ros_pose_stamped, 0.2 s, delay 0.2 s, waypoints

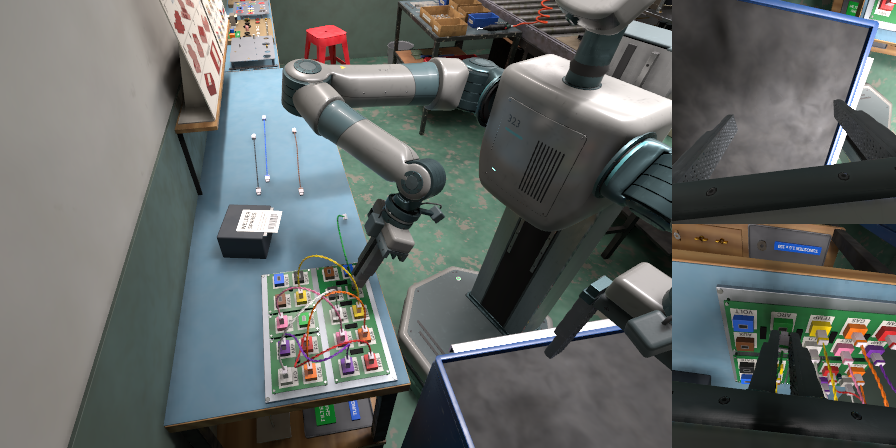R 533 -13 866, 43 -6 -90, 33 94 9, 13. L 452 400 1063, 0 0 -100, 0 -100 0, 128. Base. Camera 805 403 1509, -33 -63 -70, -88 47 -1
right_pose: {position: {x: 0.5329, y: -0.0127, z: 0.8657}, orientation: {x: 0.174, y: 0.959, z: 0.008, w: 0.224}}
right_gripper: {position: 0.0129}
left_pose: {position: {x: 0.4523, y: 0.3997, z: 1.0630}, orientation: {x: 1.000, y: 0.000, z: -0.001, w: 0.000}}
left_gripper: {position: 0.1280}
base: {forward: 0.0000, left: 0.0000, turn_left: 0.000}

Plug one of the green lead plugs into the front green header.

right_pose: {position: {x: 0.5348, y: -0.0166, z: 0.8545}, orientation: {x: 0.174, y: 0.959, z: 0.008, w: 0.224}}
right_gripper: {position: 0.0000}
left_pose: {position: {x: 0.4525, y: 0.3992, z: 1.0631}, orientation: {x: 1.000, y: 0.000, z: -0.001, w: 0.000}}
base: {forward: 0.0001, left: 0.0001, turn_left: 0.001}
